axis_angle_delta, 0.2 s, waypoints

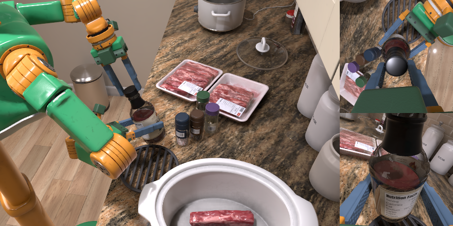R 332 -179 117, 98 -1 -19, 5 -95 30, 73. L 295 -142 237, 19 -28 -94, -76 56 -32, 39. Camera 22 -729 716, 42 61 -67, 80 -59 -3

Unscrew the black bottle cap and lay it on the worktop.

right position: 0.0 0.0 0.1; rotation: 0.38 0.88 -0.28 0.3; gripper: 6.3
left position: -0.1 0.2 0.5; rotation: 0.12 0.88 -0.46 0.1; gripper: 2.9
